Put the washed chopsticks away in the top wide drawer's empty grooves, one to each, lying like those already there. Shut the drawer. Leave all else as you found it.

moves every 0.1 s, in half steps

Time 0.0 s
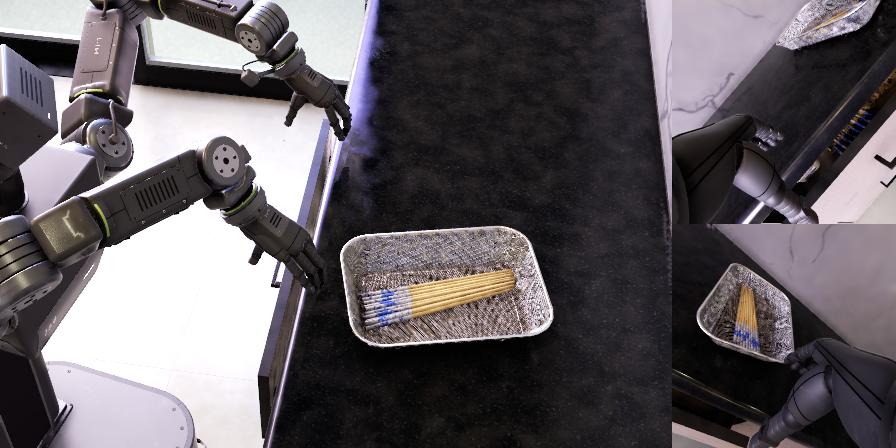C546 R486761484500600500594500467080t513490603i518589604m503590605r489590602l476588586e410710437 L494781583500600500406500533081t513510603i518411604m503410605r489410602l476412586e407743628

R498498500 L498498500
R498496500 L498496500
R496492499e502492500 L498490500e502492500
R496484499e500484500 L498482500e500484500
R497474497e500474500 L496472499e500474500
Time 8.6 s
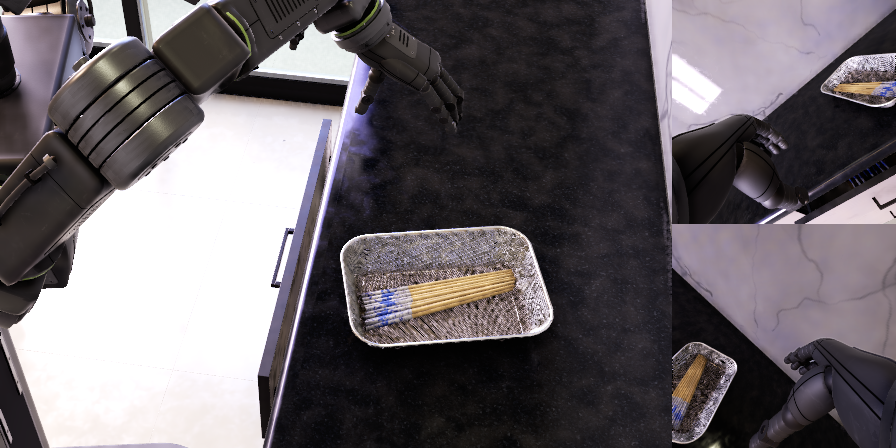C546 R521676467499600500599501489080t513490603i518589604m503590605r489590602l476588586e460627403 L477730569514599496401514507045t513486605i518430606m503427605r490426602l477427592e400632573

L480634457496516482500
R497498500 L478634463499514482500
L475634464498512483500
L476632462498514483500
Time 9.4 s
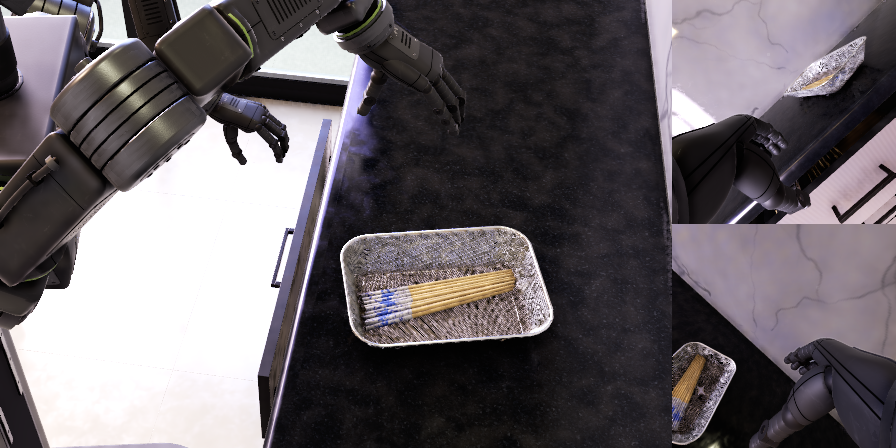C546 R522676467499600500599501488080t513490603i518589604m503590605r489590602l476588586e459627403 L472777556533594489409534523056t513494605i518427606m503426605r490426602l477427592e418675596

L477632460498514483500
L479632462498514483500
L480634460498514483500
L482626461498514483500
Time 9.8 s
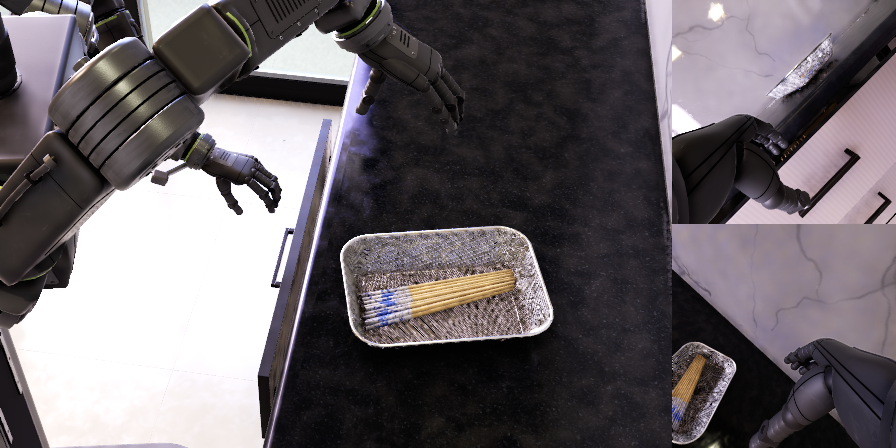C546 R521676467499600500599501488080t513490603i518589604m503590605r489590602l476588586e459627403 L469800549541590484415544530056t513494605i518427606m503426605r490426602l477427592e400708595

L484606465497512488500
L486576472499510492500
L493542482
hold
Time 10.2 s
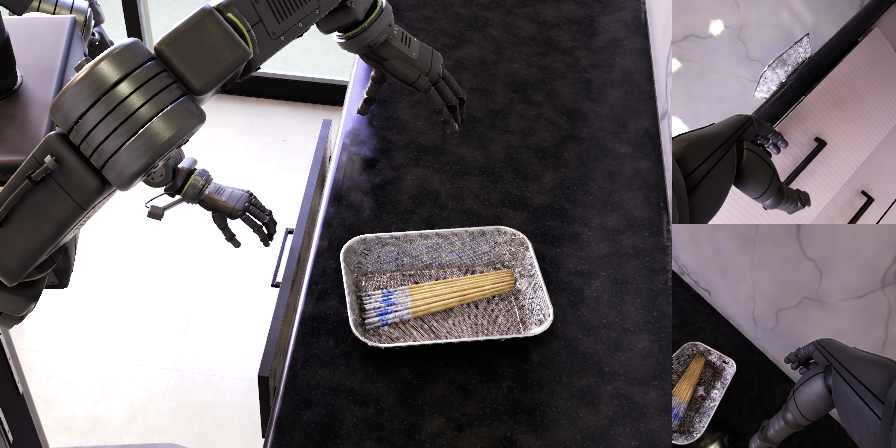C546 R522676467499600500599501488080t513490603i518589604m503590605r489590602l476588586e459627403 L467812545545587481419548534056t513494605i518427606m503426605r490426602l477427592e396724588

hold
L498498499
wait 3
R496498495 L497496498
hold
hold
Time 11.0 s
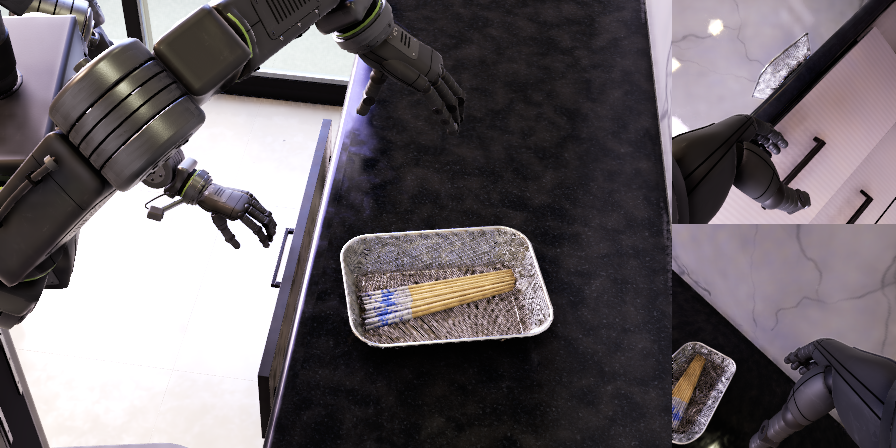C546 R522676466499600500599501488080t513490603i518589604m503590605r489590602l476588586e459627403 L467812545544588481419548534056t513494605i518427606m503426605r490426602l477427592e396724588

hold
hold
L516516495
L533534492
L543548490
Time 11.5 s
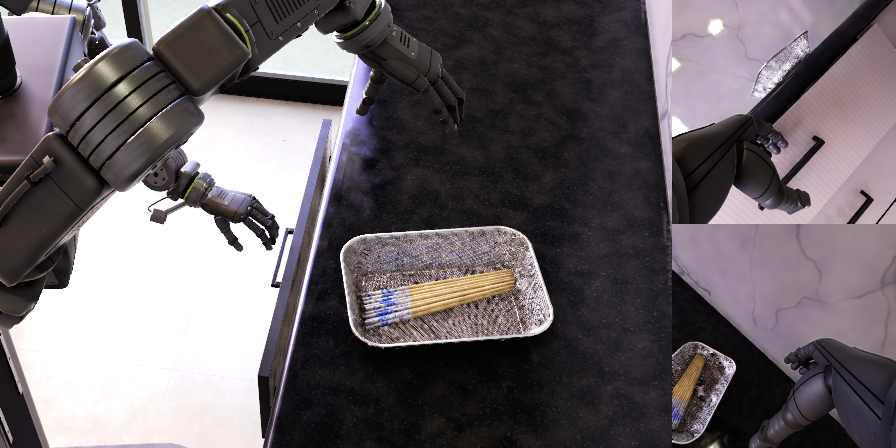C546 R521676466499600500599501488080t513490603i518589604m503590605r489590602l476588586e459627403 L469815544545587481419548534056t513494605i518427606m503426605r490426602l477427592e397727586

L537550490
L523546492
R497498498 L511544496
L502542497
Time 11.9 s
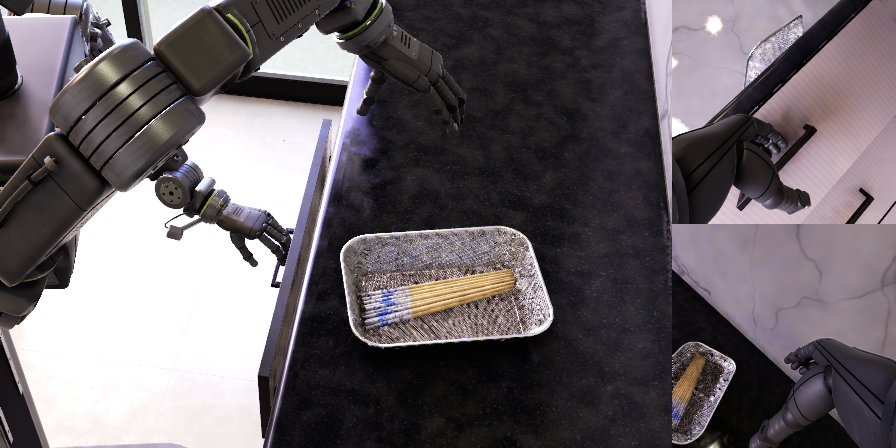C546 R522676466499600500599501488080t513490603i518589604m503590605r489590602l476588586e459627403 L474823543545587481419548534056t513494605i518427606m503426605r490426602l477427592e400735582

L498540499
L487530500
L473518502
L459508504
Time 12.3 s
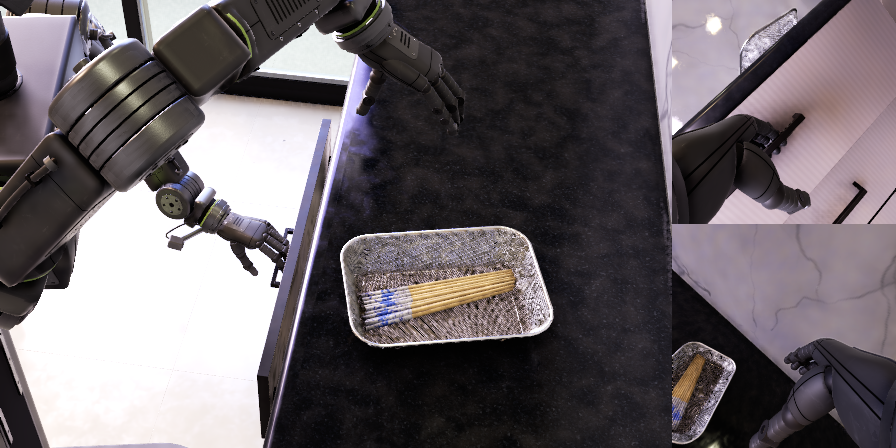C546 R522676466499600500599501488080t513490603i518589604m503590605r489590602l476588586e459627403 L473828543545587481420549534058t513494605i517422605m503426605r490426602l477425592e402739579

L450506507i500505500
L438506509i500507501l500498500
L427504511
L409504512i501507501
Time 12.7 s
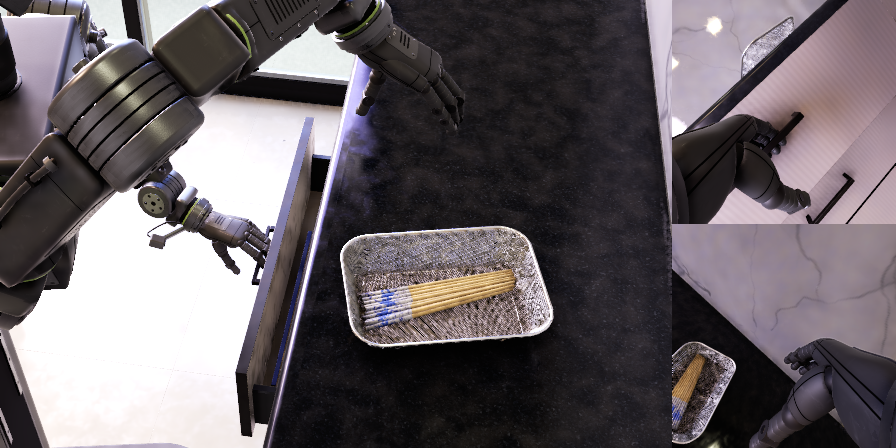C546 R522676466499600500599501488080t513490603i518589604m503590605r489590602l476588586e459627403 L465829545545587481420549534058t513494605i517422605m503426605r490426602l477424591e398737580

L394502515i501509501
L381502516i501510501l500501500e466476509
L375502517i500511501
L374504518i500511500
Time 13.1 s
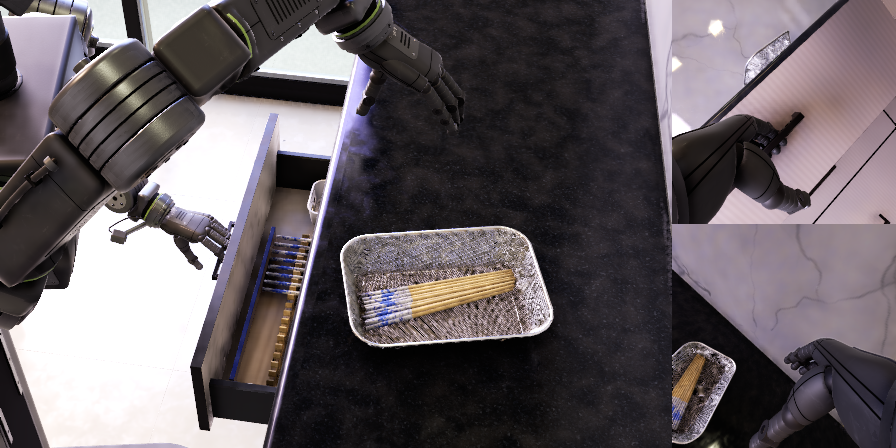C546 R522676466499600500599501488080t513490603i518589604m503590605r489590602l476588586e459627403 L446829548545587481419549534057t513494605i518424605m503427605r490426602l477424591e391732582

L374504518
L375504517i500510500
L375504517
L375504517
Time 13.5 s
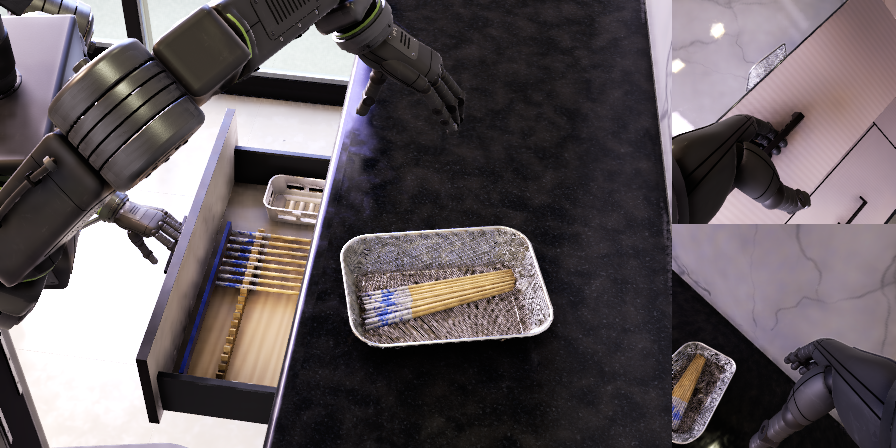C546 R522676466499600500599501488080t513490603i518589604m503590605r489590602l476588586e459627403 L426829551545587481420549534056t513495605i518426605m503427605r490426602l477425591e385730581

L377504518i500509501
L385502517m500498500
L400502513i500510501
L422504511r500499500
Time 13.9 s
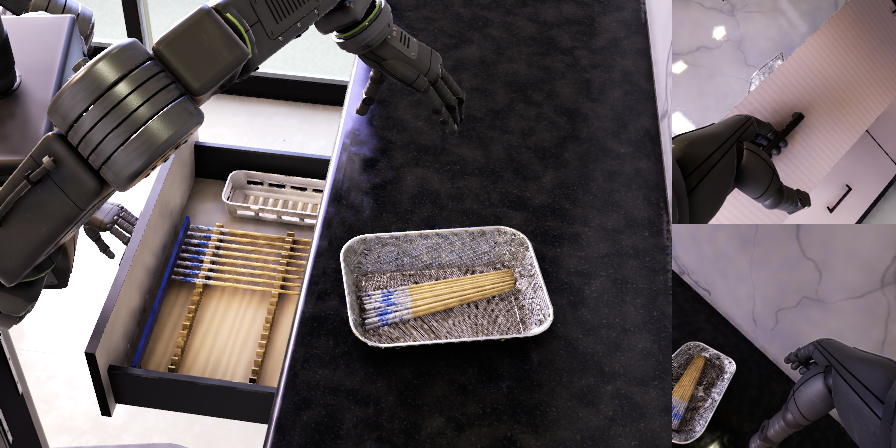C546 R521676466499600500599501488080t513490603i518589604m503590605r489590602l476588586e459627403 L407829554545587481420549534055t513495605i518426605m504428605r490427602l477425591e379730578

L442504507
L465504504m499496500
Lr500498500
hold
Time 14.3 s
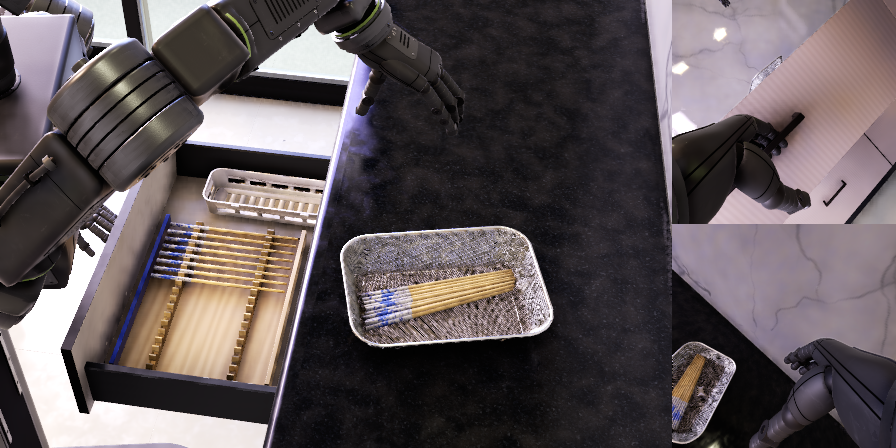C546 R521676466499600500599501488080t513490603i518589604m503590605r489590602l476588586e459627403 L400829555545587481420549534055t513495605i517426605m503428605r490427602l477425591e376731577

Lm500495500
Lr500498500
hold
Lm499494500r500497500e489500494
Le471498486
Le454496475
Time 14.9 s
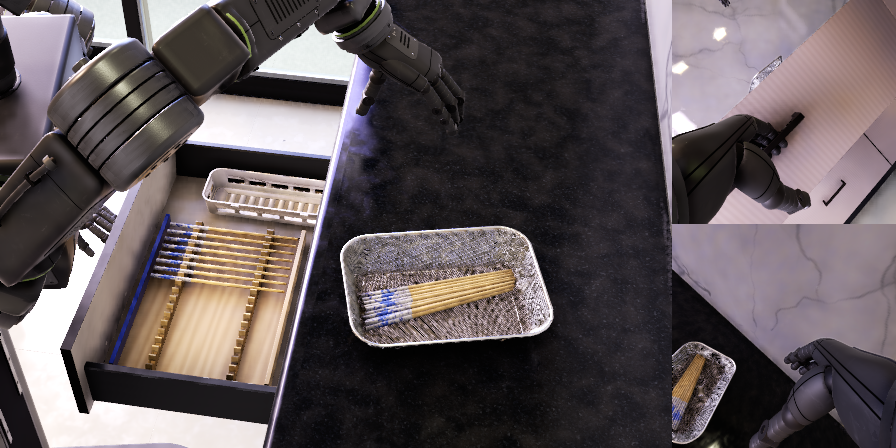C546 R522676466499600500599501488080t513490603i518589604m503590605r489590602l476588586e459627403 L399829555545587481420549534056t513495605i517426605m503428605r490426602l477425591e375730576

Le447496468
Lm500494500r499497499e447498461
Li501510501e450500457
L500504500502500501500m500493501e451504451
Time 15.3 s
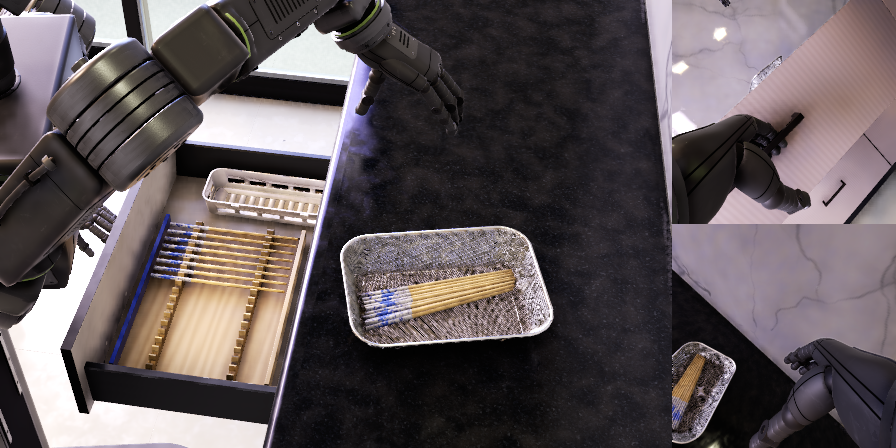C546 R521676466499600500599501488080t513490603i518589604m503590605r489590602l476588586e459627403 L399829555545587481420549533056t513495605i517426605m503428605r490426602l477425591e366729570

Lm500493500e454506448
Li501512500e456510445
Le461512441
Le465516439
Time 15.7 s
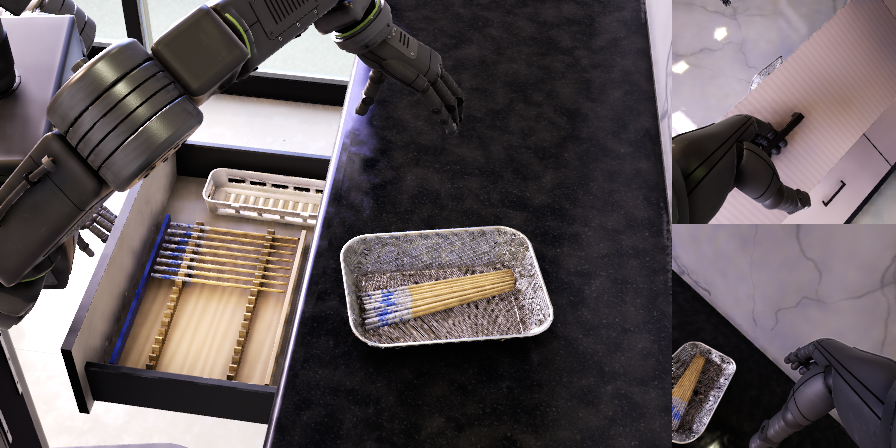C546 R521676466499600500599501488080t513490603i518589604m503590605r489590602l476588586e459627403 L400829555545587480420549533056t513495605i518426605m503427605r489426602l477425591e358730561

Li501512500m500493500e472518437
Lr500497500e476522435
L500496500e481514446
L506486499e480500463
